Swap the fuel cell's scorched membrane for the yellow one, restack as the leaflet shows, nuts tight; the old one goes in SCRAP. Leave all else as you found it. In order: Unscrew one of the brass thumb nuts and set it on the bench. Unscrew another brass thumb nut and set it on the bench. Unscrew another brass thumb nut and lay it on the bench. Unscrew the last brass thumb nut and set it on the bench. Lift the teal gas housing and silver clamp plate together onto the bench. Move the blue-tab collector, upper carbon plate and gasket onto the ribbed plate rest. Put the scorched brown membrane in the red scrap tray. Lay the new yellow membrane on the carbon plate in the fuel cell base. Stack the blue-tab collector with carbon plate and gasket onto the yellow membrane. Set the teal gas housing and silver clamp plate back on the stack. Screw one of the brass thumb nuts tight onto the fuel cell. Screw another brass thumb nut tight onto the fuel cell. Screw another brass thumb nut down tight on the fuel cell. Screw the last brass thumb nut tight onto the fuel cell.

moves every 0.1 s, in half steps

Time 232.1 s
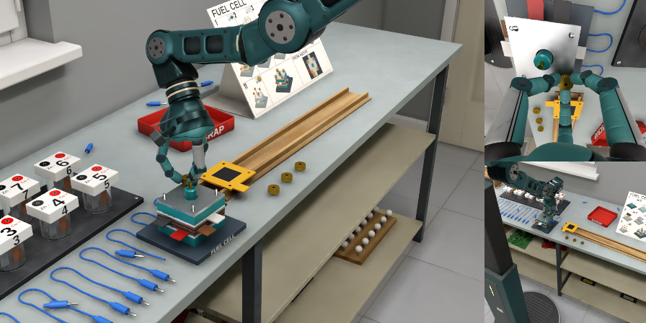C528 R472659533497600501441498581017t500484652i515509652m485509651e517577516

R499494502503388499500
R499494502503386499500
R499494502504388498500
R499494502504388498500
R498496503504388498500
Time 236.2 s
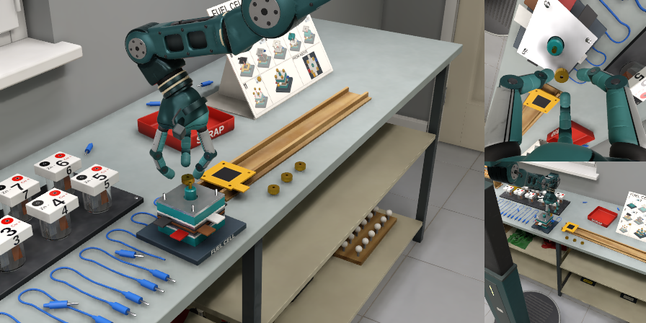C528 R471655534498600501419498559041t500472653i525514653m475514652e512572515

R502500501497608501500
R503500499497608501500
R506500499497606501500
R507500497498606499500
R505500496498606499500
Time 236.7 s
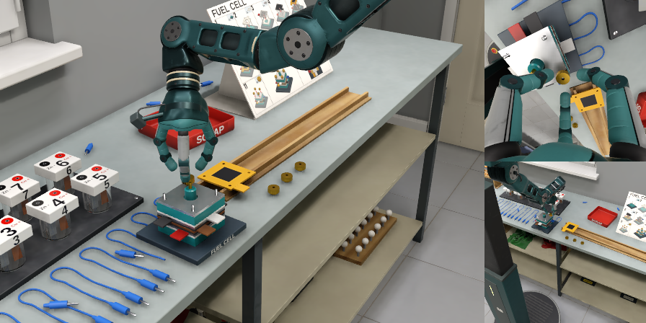C528 R472655534499600501497499600041t500472653i525514653m475514652e526585515

R504500498498608499500
R504502498498608499500
R503502499500608500500
R503500499502606501500
R501500498502602501500
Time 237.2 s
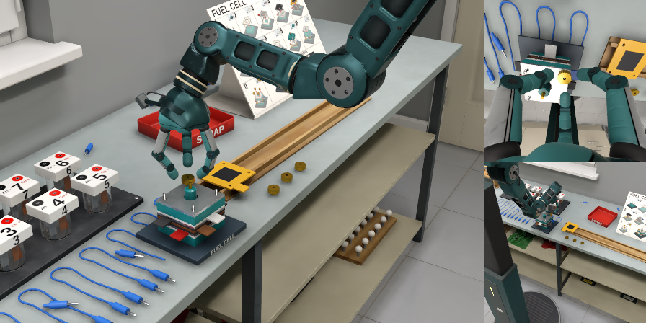C528 R472655534501600500584499555041t500472653i525514653m475514652e541598506

R501500498499588502500
R498500499499568502500
R498500499500538500500
hold
hold
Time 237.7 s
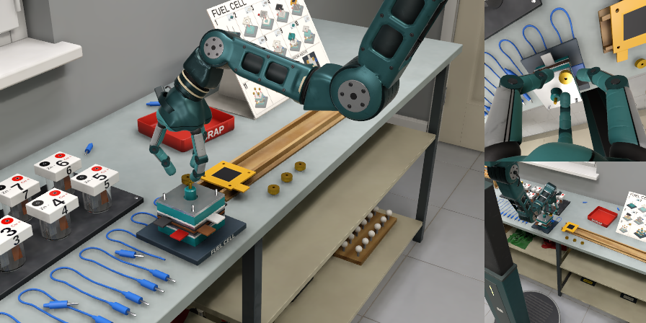C528 R472655533500600500600500506041t500472653i525514653m475514652e546601501

hold
R502500501500500500500
R502502501t500503500i497498500m502499500
R500516500t500509500i492496500m507496500
R501528498t500512500i489494500m510494500
R500520500t500503500i498499499m503499500
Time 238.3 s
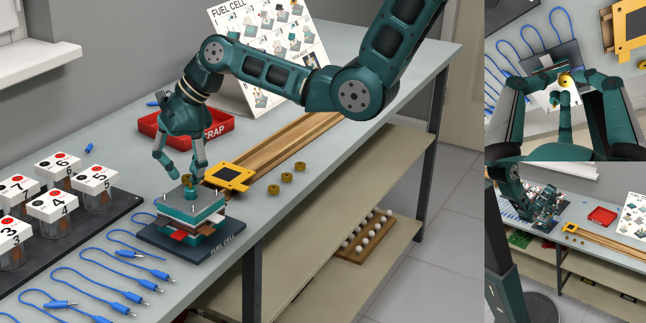C528 R472658533500600500600500506027t500479653i519511653m480511653e547601501

R500506500500494500500t500513494i483490491m516491492
R500500500500472500500t500527484i467481475m532482476
R502500501500446500500t500537474i457475459m542476460
R502498501500420500500t500538471i457475455m543475456
R502498501500402500500t500539468i456475451m544475452
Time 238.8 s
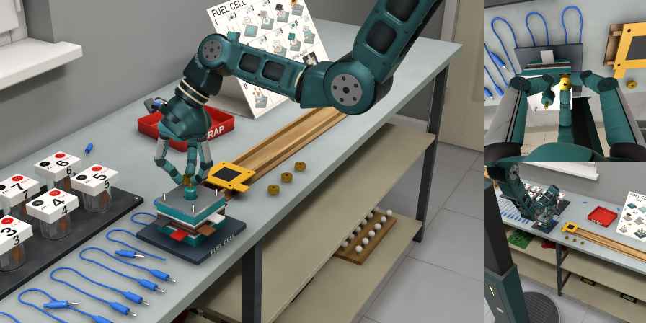C528 R472659533500600500594500534017t500483651i514508651m485509650e543599504

R502498501500394500500t500540467i455474449m544474450
R502496501500390500500
R501496503500390500500
R501496503500392500500
R501496503502392501500
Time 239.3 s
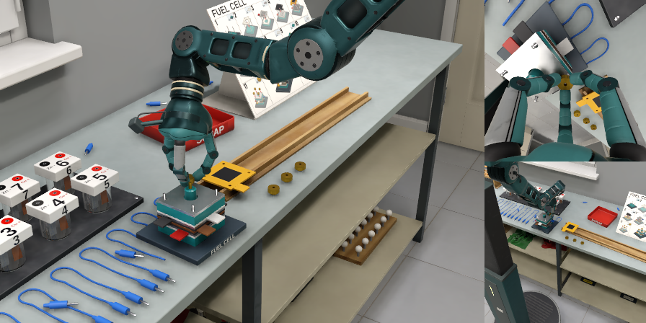C528 R472659533499600501511500599017t500484650i514508650m485509650e529588514

R501496503502392501500
R501496503503392499500
R499496502506392499500
R499496502506390499500
R499496502503390499500
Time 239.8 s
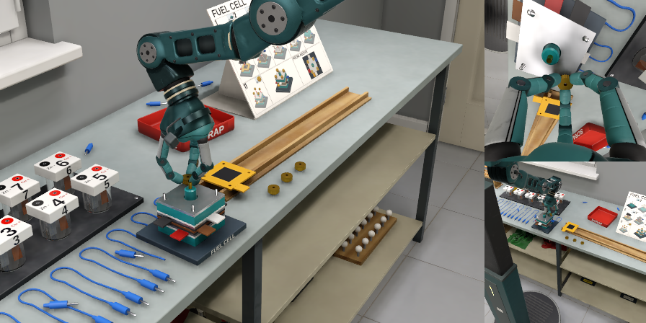C528 R472659533497600501428497569017t500484650i514508650m485509650e514574515

R498496503504390498500
R498496503504390498500
R499496502504390498500
R497498501503392499500
R497498501501394498500
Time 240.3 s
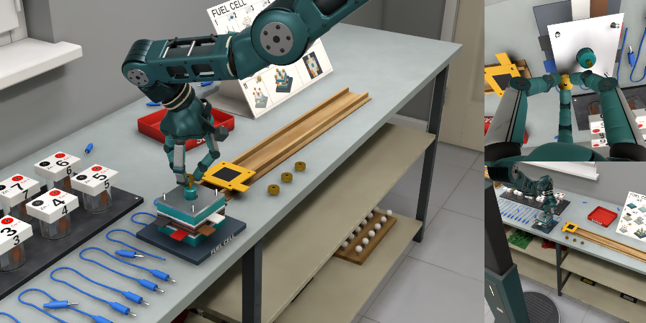C528 R472659533498600500404498473017t500484650i514508650m485509650e516581505

R497498501501392498500
R497498501503392499500
R498498499502390501500
R500498500500390500500
R500498500500392500500
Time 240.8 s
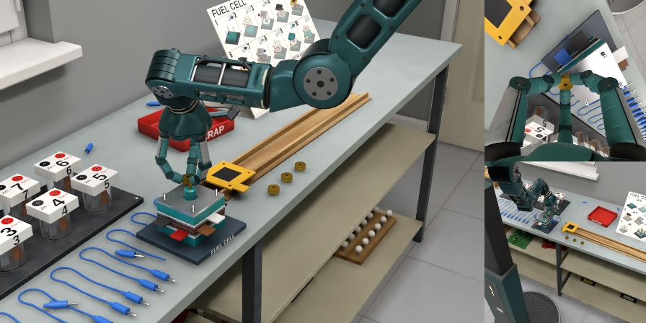C528 R472659533500600499474499403017t500484650i514508650m485509650e532595497

R500498500502392501500
R500498500502396501500
R500498500501410503500
R500498500499430502500
R500498500500462500500
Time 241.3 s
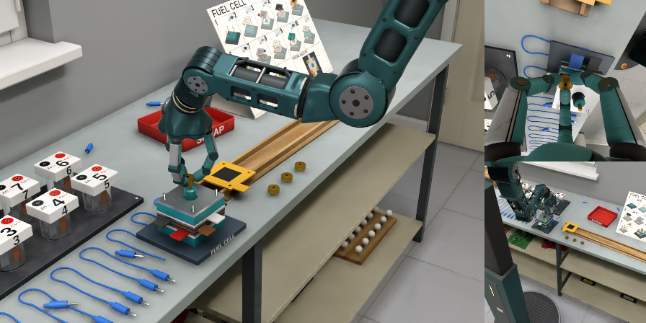C528 R472659533500600500562500421017t500484650i514508650m485509650e545601496

hold
hold
Rt500539469i455474448
hold
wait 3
R501498498500498500500t500522487i471483479m528484480
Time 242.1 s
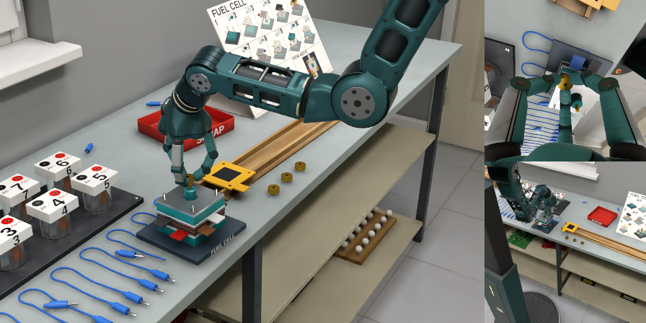C528 R472659533500600500570500428017t500484650i514508650m485509650e546601496

Rt500501500i499500500m501500500
Rt500499500i501500500m499500500
R500498500500502500500t500499500
R500492500500506500500t500499499i501500499m499500499
R500484500500514500500t500499499i501501499m499501499
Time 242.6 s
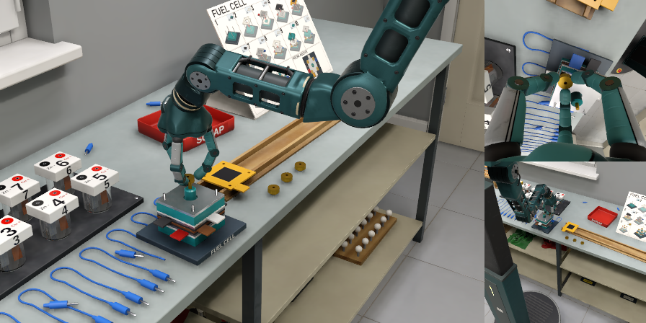C528 R472658533500600500568500426023t500481651i517510651m483510651e546601496

R500482500500534500500t500492500i507504500m494504500
R501486498500558500500t500492501i507504501m493504501
R501494498500582500500i506504502m494503502
R500500500500598500500t500497501
R497500501500604500500
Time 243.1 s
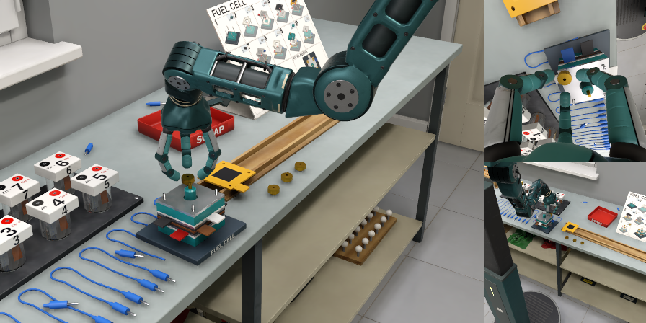C528 R473655533499600500504500400039t500472652i524514652m476514652e538598496

R497498501500606500500
R497498501500608500500m499500500
R496500502500608500500
R496500502498608499500t500499500
R496498502499606502500
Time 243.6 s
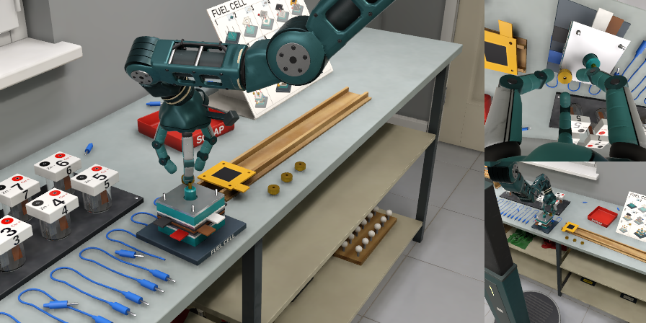C528 R472655533499600500423499436040t500472652i524514653m475514652e521586502

R496498502499606502500
R498500503499606502500
R498500503500606500500
R499500502497606501500
R501498503497608501500
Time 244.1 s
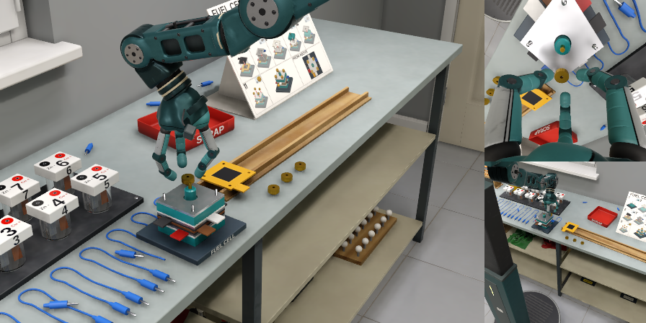C528 R471655534498600501409498541041t500471652i524514653m475514652e510571513

R502500501497608501500
R503500499497608501500
R506500499497606501500
R506500499498606499500
R506502499498608499500
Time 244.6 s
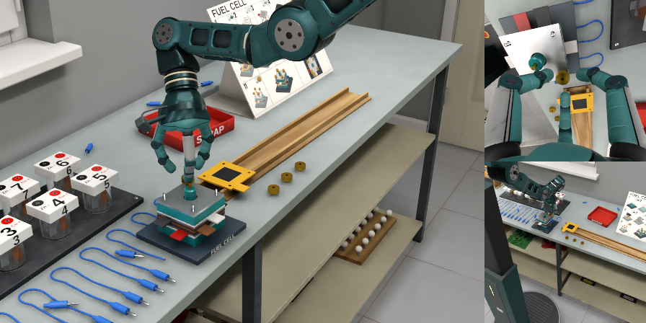C528 R471655534499600501487499599041t500471652i524514653m475514652e522582516

R504502498498608499500
R505500496500606500500
R504500498500606500500
R504500498500606500500
R503500499500606500500
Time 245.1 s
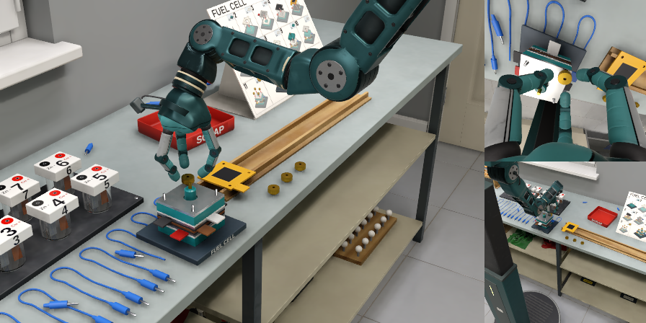C528 R472655533501600500578499563041t500471652i524514653m475514652e539596508

R503502499500604500500
R500500500501590503500
R498500499501568503500
R498500499500538500500
hold
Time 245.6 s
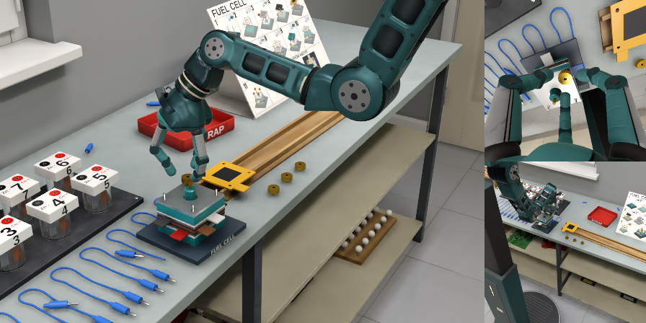C528 R472655533500600500600500506041t500471652i524514653m475514652e547601501

hold
hold
hold
hold
R503502499
hold
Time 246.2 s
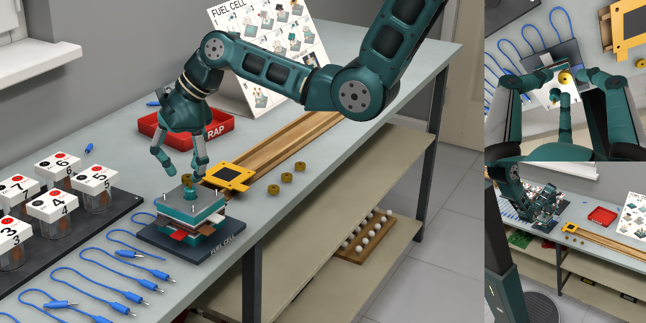C528 R473656533500600500600500506041t500471652i524514653m475514652e547601500

hold
hold
R498514499t500505500i495497500m505497500
R498526499t500510500i490494500m509495500
R500520500t500511500m510494500
R499506502500494500500t500504500i495497500m504497500
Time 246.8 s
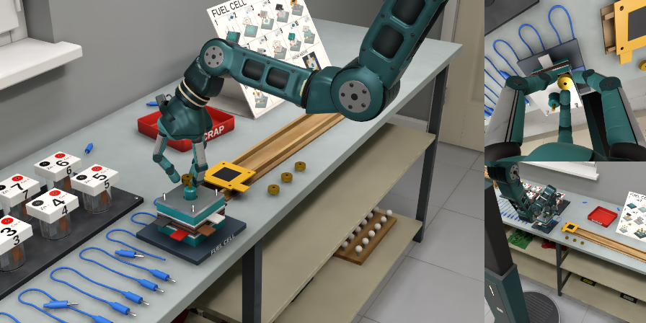C528 R472659533500600500600500506028t500478652i518511653m480511653e547601500

R500500500500472500500t500504500i499500499m504498500
R500500500500446500500t500517492i477487486m521488487
R500502500500420500500t500531480i461478467m538478468
R499500502500402500500t500529481i463479469m535480470
R499498502500394500500i464479470m534480472
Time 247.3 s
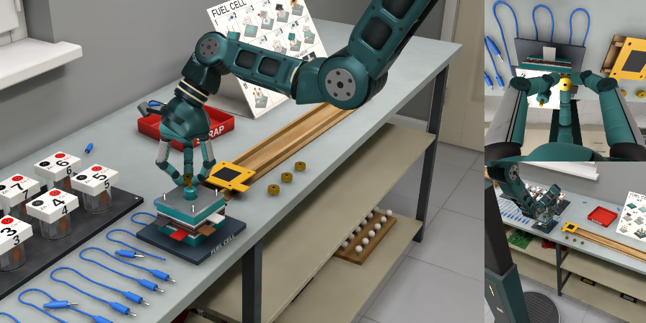C528 R472659533500600501580499560017t500483651i515508652m485508651e541597506

R500498500500392500500t500530479i462478465m537479467
R500498500499390502500t500534475i458476459m540477460
R499498502500392500500t500535474i457475456m542476458
R499498502502392501500t500536472i456474453m543475455
R499498502502392501500t500537471i455474451m544475453
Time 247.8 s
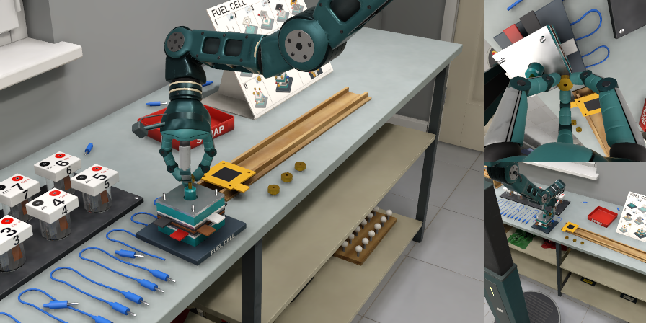C528 R472660533499600501490499599017t500483651i514508652m486508651e525584516

R499498502502392501500
R499498502504390500500i455474450m544475452
R499498502504392500500t500538471
R499498502503392499500t500538470i455474449m544475451
R499498502503392499500
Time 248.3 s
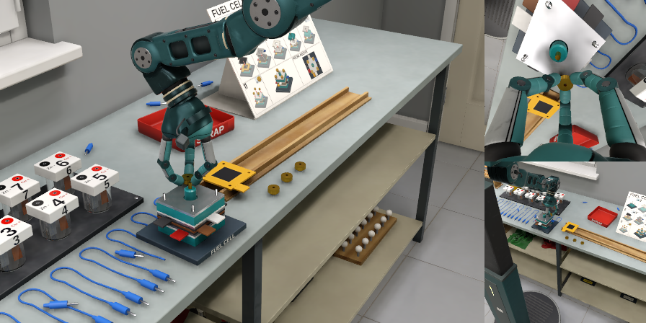C528 R472660533497600501415497552017t500484651i514508651m486508651e511571515

R497498501504392498500
R497498501504394498500
R497498501501392498500
R498498499501392498500
R498498499503392499500t500538469i454473448m545475450
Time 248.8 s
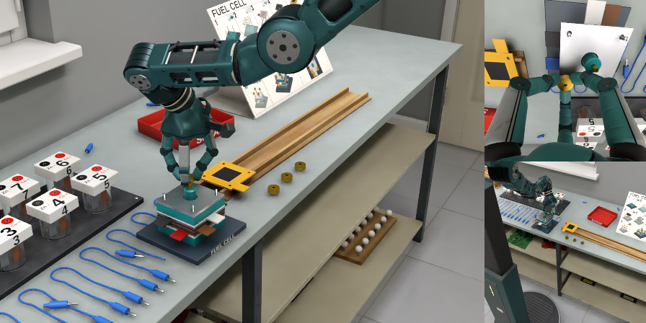C528 R472659533499600499417499445017t500484651i514508651m486508651e518584503

R500498500501392498500
R500498500501392498500
R500498500502392501500
R500498500501392503500t500539469i454473447m545474449
R500498500500392500500
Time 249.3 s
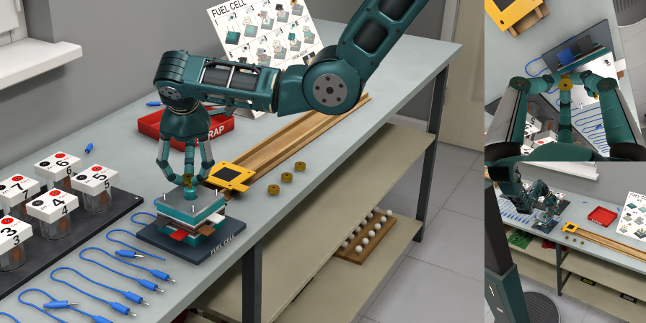C528 R472659533500600499504499400017t500484651i514508651m486508651e536597496

R500498500500394500500
R500498500502410501500
R500498500501430503500
R500498500501460503500t500537471i455474450m544475452
Rt500533476i458476459m541477461
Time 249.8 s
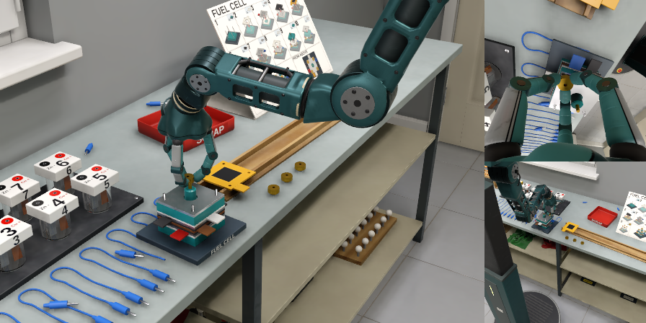C528 R472659533500600500570500428017t500484651i514508651m486508651e546601496

Rt500528481i463478467m536480469
Rt500529481m536480469
Rt500524485i468481475m531483476
Rt500509496i488493494m512493494
Rt500499500i500500501m500500501
Ri501500500m499500500
R500498500t500499499i501500499m499501499
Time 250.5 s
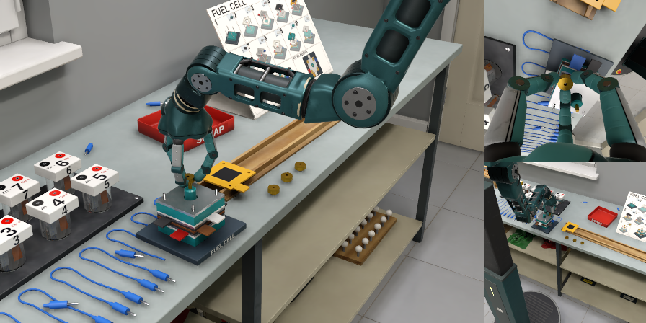C528 R472659533500600500570500428022t500481651i517510653m484509653e546601496

R500492500500506500500t500499500i501500499m499501499
R502484501500516500500t500494500i505503499m495503499
R500482500498534499500t500490501i508505500m492505500
R501486498499556497500t500493501
R501492498501580498500t500496501i504502501m496502501
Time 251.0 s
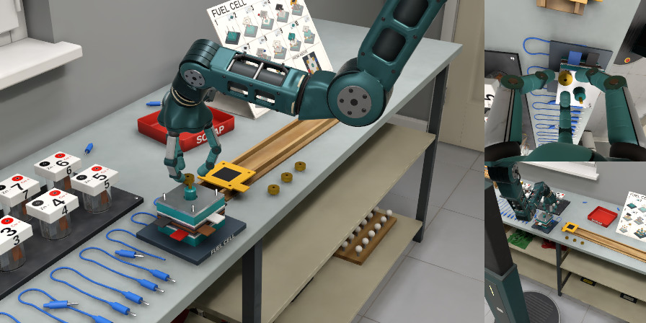C528 R472655533500600500549500413038t500472652i524514652m477514652e543600496

R500500500500598500500
R497500501500606500500
R497500501500608500500
R497500501500606500500
R496500502500606500500
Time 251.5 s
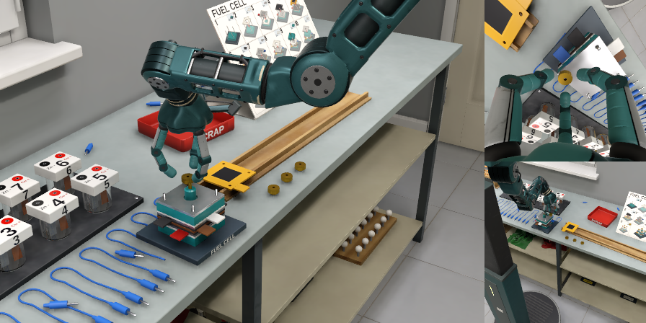C528 R472656533499600500455499411041t500472652i525514653m475514652e528592498

R496498502500608500500
R496498502500608500500
R496500502499606502500
R496500502499606502500
R498498503499608502500
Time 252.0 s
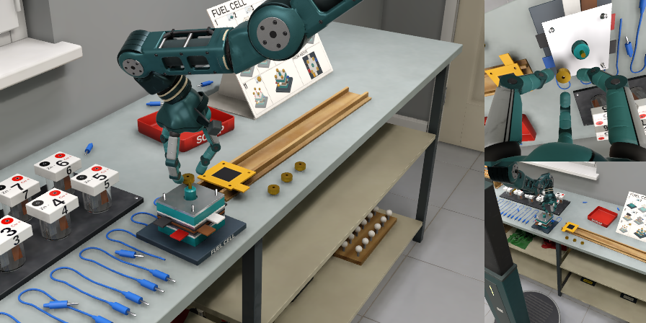C528 R471656533498600500402498481041t500472652i525514653m475514652e513576509

R501498503499608502500
R502500501497606501500
R502500501497606501500
R502500501497606501500
R503502499497606501500
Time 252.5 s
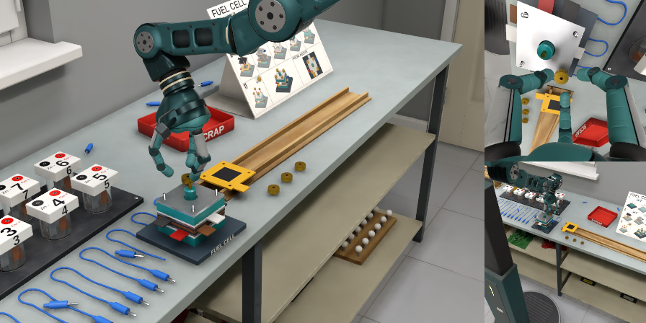C528 R471655534499600501441498580041t500472652i525514653m475514652e516575517

R504500498498606499500
R507500497498606499500
R507500497497608501500
R506500499497608501500
R504500498500608500500
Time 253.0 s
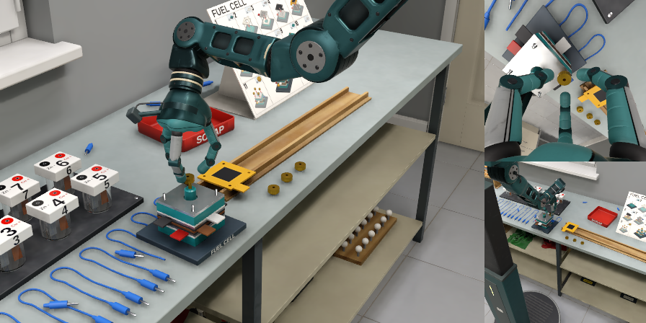C528 R472655533500600500527500596041t500472652i525514653m475514652e533591512

R503500499500608500500
R501500498500606500500
R501500498500604500500
R501502498500588500500
R498500499500568500500
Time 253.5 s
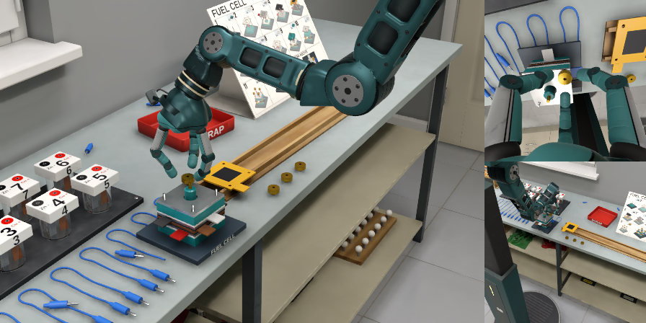C528 R472655533500600500596500530041t500472652i525514653m475514652e545600502

R498500499502538501500
R500500500502512501500
R502502501500502500500
R500500500
hold
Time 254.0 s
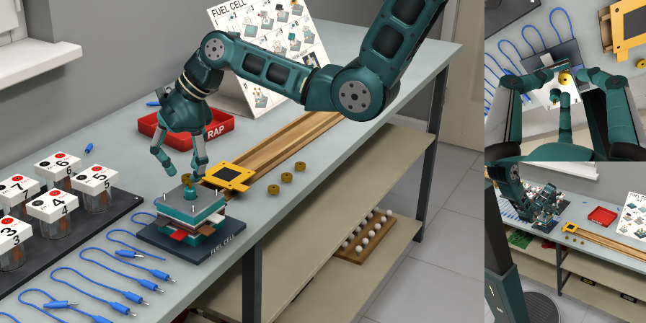C528 R472655533500600500600500506041t500472652i525514653m475514652e547601500

R500502500t500503500i497498500m502499500
R500514500t500508500i492495500m507496500
R500524500t500512500i489494500m510494500
R500520500t500505498i493496497m506497498
R500506500500494500500t500520490i475485484m524486485
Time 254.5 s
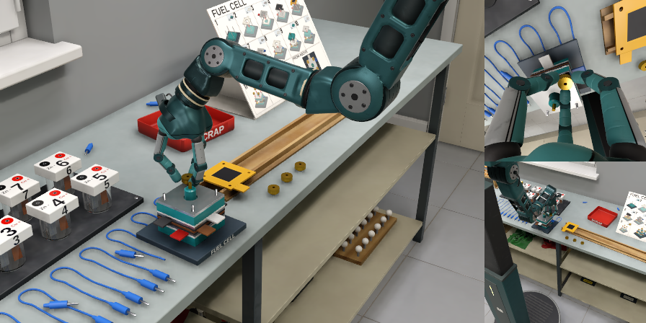C528 R472659533500600500600500506023t500481652i517510653m483510652e547601500

R501500498500472500500t500534477i460477463m540477464
R500500500500446500500t500542467i453473446m546473448
R500498500500420500500i454473447m545474449
R500498500500402500500i454474448m545474450
R502498501500392500500
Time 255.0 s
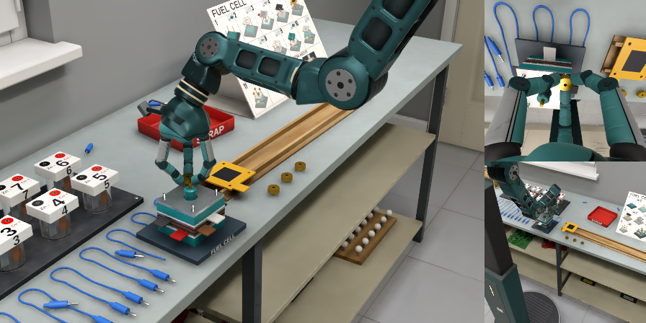C528 R472659533500600501586500551017t500484650i514508651m485508650e541597506

R502498501500390500500t500539468
R501498503500392500500
R499498502500394500500
R499498502502392501500
R499498502502392501500
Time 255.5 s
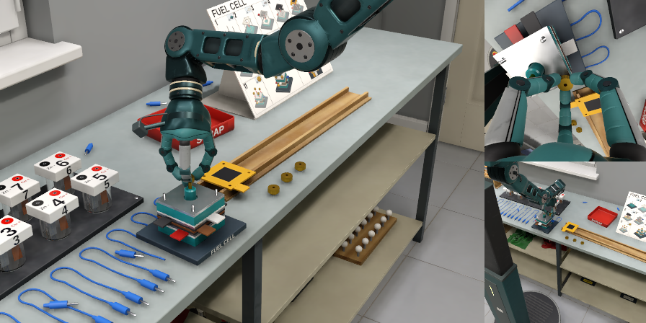C528 R472659533499600500500500600017t500484650i514508651m485508650e525585516

R499498502504392500500
R499498502504392500500
R499498502504390500500
R499498502506390499500
R499498502504392498500
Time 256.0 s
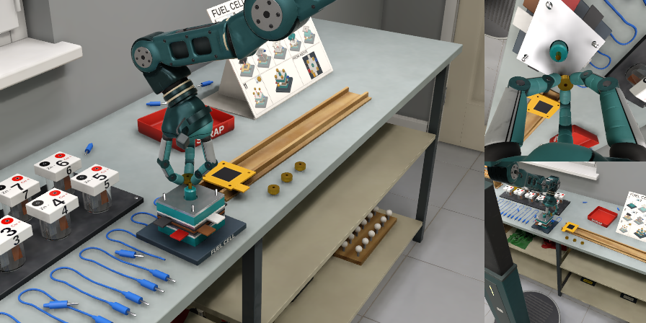C528 R472659533497600501415497552017t500484650i515508651m485508650e512573514

R497498501504392498500
R497498501503392499500
R497498501501392498500
R497498501501392498500
R498498499503390499500
